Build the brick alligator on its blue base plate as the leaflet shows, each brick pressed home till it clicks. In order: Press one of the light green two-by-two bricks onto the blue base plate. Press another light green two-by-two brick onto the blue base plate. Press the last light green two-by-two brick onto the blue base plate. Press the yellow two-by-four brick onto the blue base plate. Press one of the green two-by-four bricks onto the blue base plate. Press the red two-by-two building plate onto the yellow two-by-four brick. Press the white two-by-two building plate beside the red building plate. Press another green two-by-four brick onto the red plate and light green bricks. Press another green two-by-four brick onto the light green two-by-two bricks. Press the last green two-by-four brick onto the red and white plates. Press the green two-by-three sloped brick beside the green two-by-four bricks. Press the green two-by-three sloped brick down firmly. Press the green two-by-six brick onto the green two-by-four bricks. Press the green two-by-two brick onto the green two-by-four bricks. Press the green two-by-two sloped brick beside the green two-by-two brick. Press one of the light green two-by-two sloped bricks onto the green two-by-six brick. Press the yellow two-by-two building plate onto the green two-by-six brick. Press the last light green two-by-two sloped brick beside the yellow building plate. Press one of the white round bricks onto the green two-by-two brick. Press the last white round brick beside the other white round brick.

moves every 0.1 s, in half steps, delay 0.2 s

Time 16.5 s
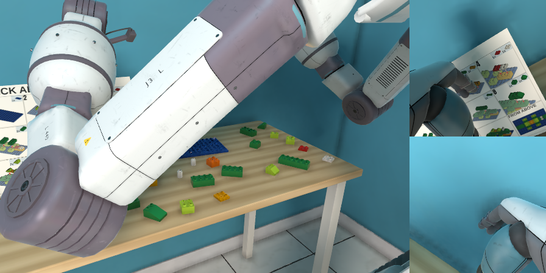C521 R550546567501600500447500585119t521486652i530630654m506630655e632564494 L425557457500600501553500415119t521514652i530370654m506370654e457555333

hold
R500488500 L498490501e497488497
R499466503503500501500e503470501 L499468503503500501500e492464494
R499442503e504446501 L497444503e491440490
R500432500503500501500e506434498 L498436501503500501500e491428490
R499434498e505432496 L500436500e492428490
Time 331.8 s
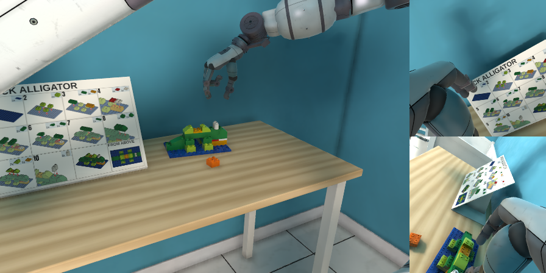C521 R513564514493600498405493470027t521525653i522591655m509554592e640479490 L397515419500600501553501415119t521514652i530370654m506370654e429518299

done
